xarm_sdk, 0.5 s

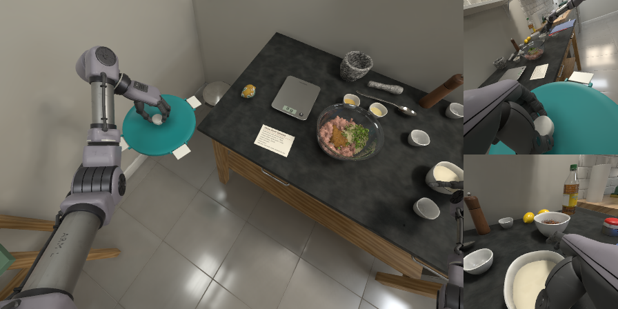R 528 -746 62, 57 20 -80, 33 -94 0, 96, tips 15 -38 107, 29 132 104, 5 133 105, -19 133 102, -45 123 84. L 585 315 171, -17 -4 -98, -26 97 0, 29, tips 15 -24 124, 22 -67 125, 5 -69 125, -12 -43 56, -28 -40 50. Base. Head 7 66. Camera 219 7 758, 40 5 -91, 12 -99 0
right.set_servo_cartesian([527.9, -746.1, 61.6, 179.8, -37.2, 19.3])
right.set_gripper_position(850)
right.move_thumb(15.0, -37.7, 106.8)
right.move_index(29.0, 131.9, 104.5)
right.move_middle(5.0, 133.3, 105.3)
right.move_ring(-19.0, 133.0, 101.8)
right.move_little(-44.5, 123.0, 84.4)
left.set_servo_cartesian([584.9, 315.3, 170.8, 179.9, -10.0, -165.0])
left.set_gripper_position(255)
left.move_thumb(15.4, -24.4, 124.1)
left.move_index(22.3, -67.4, 125.4)
left.move_middle(5.0, -69.0, 125.4)
left.move_ring(-11.7, -42.5, 55.7)
left.move_little(-27.8, -40.3, 50.5)
base.move(0.0, 0.0, 0.0)
head.move(6.9, 66.0)

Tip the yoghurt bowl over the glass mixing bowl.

right.set_servo_cartesian([529.6, -745.6, 56.7, 179.7, -37.1, 19.2])
right.move_thumb(15.0, -37.9, 106.6)
right.move_index(29.3, 132.7, 104.2)
right.move_middle(5.0, 133.1, 105.7)
right.move_ring(-19.2, 133.1, 101.8)
right.move_little(-45.2, 124.9, 80.9)
left.set_servo_cartesian([585.0, 315.2, 171.4, 179.9, -10.1, -165.0])
left.set_gripper_position(124)
left.move_thumb(17.8, -51.9, 115.1)
left.move_index(21.3, -54.0, 121.4)
left.move_middle(5.0, -55.8, 120.3)
left.move_ring(-11.6, -42.6, 55.6)
left.move_little(-27.3, -39.5, 51.2)
base.move(0.0, -0.1, 0.0)
